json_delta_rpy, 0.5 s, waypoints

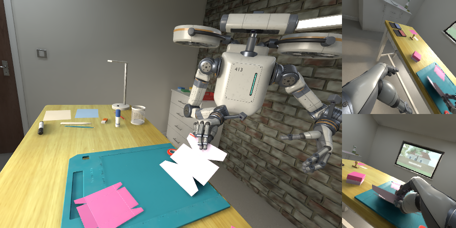R 422 -107 1001, 64 -2 -76, 67 -48 57, 0, tips 16 41 124, 24 51 125, 7 51 125, -10 42 56, -22 42 51. L 373 182 1047, 19 -86 -48, -87 -38 33, 96, tips 15 12 123, 21 -106 124, 4 -106 125, -13 -107 122, -28 -104 102. Camera 976 -85 1272, -92 -26 -29, -31 94 12

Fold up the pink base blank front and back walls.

{"right": {"position": {"x": 10.0, "y": -7.1, "z": 29.5}, "rotation": {"roll": 12.8, "pitch": 17.4, "yaw": -2.3}, "thumb": {"thumb_x": 1.5, "thumb_y": 14.8, "thumb_z": -5.5}, "index": {"index_x": -2.3, "index_y": -6.4, "index_z": -3.1}, "middle": {"middle_x": -1.8, "middle_y": -8.3, "middle_z": -4.5}, "ring": {"ring_x": -0.1, "ring_y": 0.2, "ring_z": -0.2}, "little": {"little_x": 0.5, "little_y": -0.4, "little_z": 0.1}}, "left": {"position": {"x": 0.0, "y": 0.0, "z": -0.2}}}
